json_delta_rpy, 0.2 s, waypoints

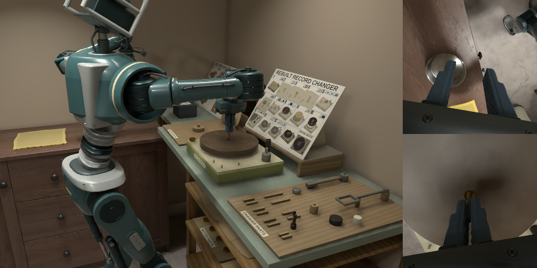R 467 -148 134, 0 0 -100, 97 -25 0, 5. L 313 445 251, -2 -3 -100, -70 -72 4, 36. Base. Camera -397 -1093 583, 57 75 -35, 80 -60 1

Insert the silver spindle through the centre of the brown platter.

{"right": {"position": {"x": 0.3, "y": -0.7, "z": 0.0}, "rotation": {"roll": -0.4, "pitch": -0.2, "yaw": 0.0}, "grip": 0.14}, "left": {"position": {"x": 0.1, "y": 0.1, "z": -0.2}}, "base": {"forward": -0.1, "left": 0.0, "turn_left": 0.0}}
